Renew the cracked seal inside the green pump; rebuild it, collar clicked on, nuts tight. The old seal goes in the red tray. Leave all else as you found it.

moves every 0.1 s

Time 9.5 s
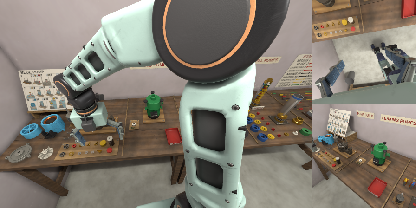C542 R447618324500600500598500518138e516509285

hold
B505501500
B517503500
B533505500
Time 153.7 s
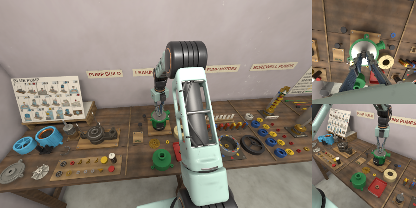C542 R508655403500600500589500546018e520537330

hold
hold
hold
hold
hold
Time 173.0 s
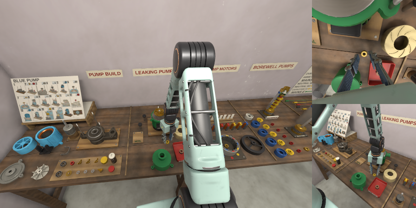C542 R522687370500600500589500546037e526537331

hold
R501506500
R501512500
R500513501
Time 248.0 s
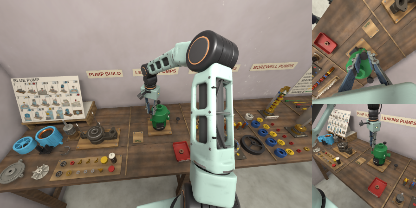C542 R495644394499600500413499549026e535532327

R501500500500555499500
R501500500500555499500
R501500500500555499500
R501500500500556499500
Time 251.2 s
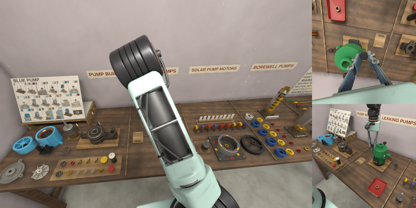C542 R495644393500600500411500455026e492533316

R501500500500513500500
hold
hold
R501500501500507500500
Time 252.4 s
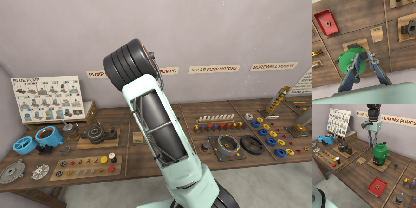C542 R495644393500600500401500490029e489534315

hold
hold
R499500500
hold
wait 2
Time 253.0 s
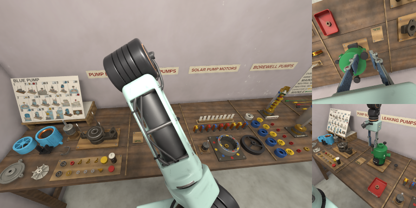C542 R495644393500600500401500490041e489534315

R500486500
R501472500500499500500
R507466502500491500500
R516470506500481500500
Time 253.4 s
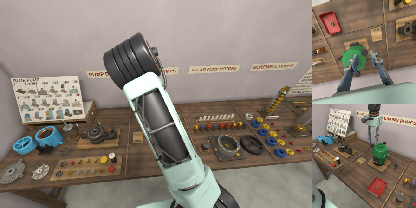C542 R496634394500600500401500484041e491531313

R529480512500467500500
R539492515500456500500
R544505517500451500500
R546515518500449500500
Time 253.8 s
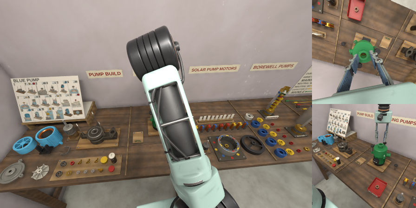C542 R509629399500600500422500438041e503529318

R544523517500449500500
R541527516500449500500
R538532514500448500500
R535536513501449500500
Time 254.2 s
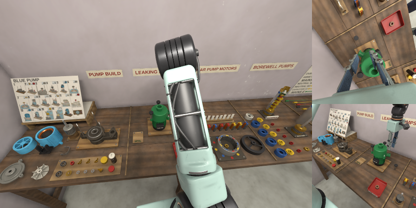C542 R528640406500600500488500401041e516535328

R531540511501450500500
R526543510500450500500
R520547508500449500500
R515547506500448501500
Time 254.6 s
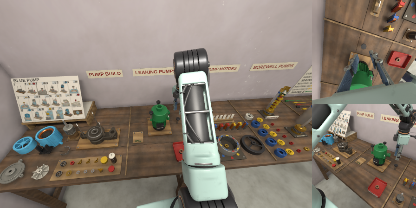C542 R542661411500600499568499427041e528545338

R509539503501449501500
R504530501501453500500
R500516500501471500500
hold
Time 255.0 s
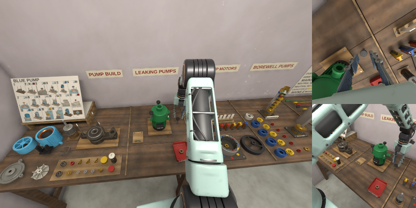C542 R545674412500600500598500480041e535553342

R500500500500499500500
hold
hold
R499506500
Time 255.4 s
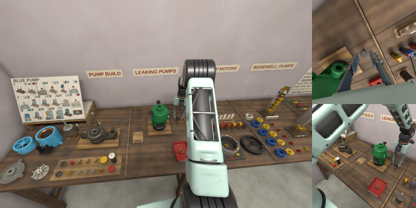C542 R545675412500600500599500483041e535553342

R499512500
R499513500
R499509500
R499505500
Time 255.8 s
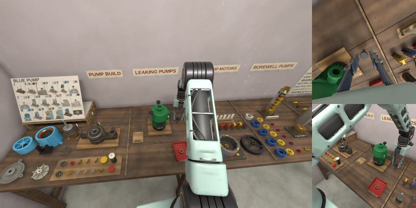C542 R544679412500600500599500483041e535556343

R500502500
hold
R500500500500500500480
R500500500
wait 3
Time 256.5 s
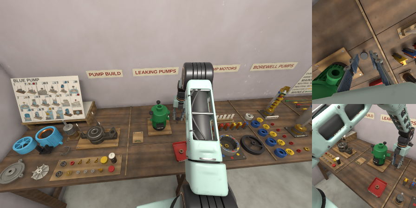C542 R544680412500600500599500483041e535556343

hold
hold
hold
hold
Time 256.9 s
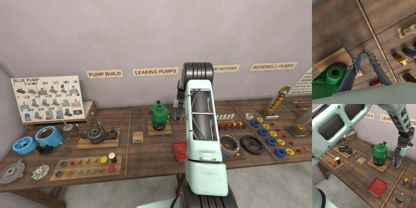C542 R544680412500600500599500483027e535556343

hold
R500500500500500500492
hold
hold
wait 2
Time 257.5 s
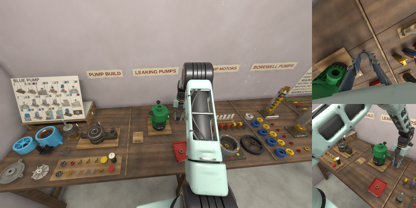C542 R544680412500600500599500483026e535556343

R500489500500485500500
R500478500500468500500
R499471499500457500500
R498469498500452500500
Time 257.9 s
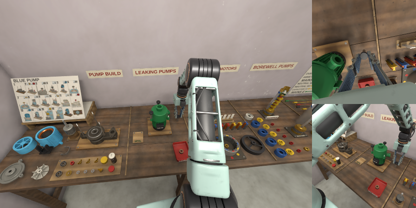C542 R544674412500600500599500515026e538551341

R496467496500449500500
R493466495500448500500
R491467493499447500500
R489468492499447500500
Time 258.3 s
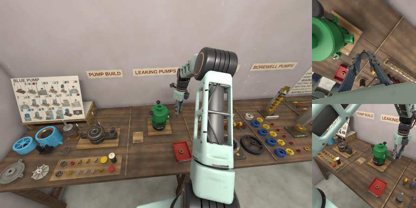C542 R541657410500600501551499586026e543542334

R487470490499447500500
R485471488499447500500
R483473486499447501500
R481475486500448501500
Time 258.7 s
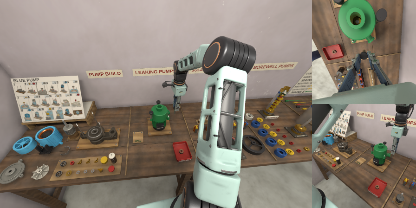C542 R536646405501600500483500598026e547535327

R481479484500448500500
R480484484499448500500
R482490486499447500500
R486497489499448500500
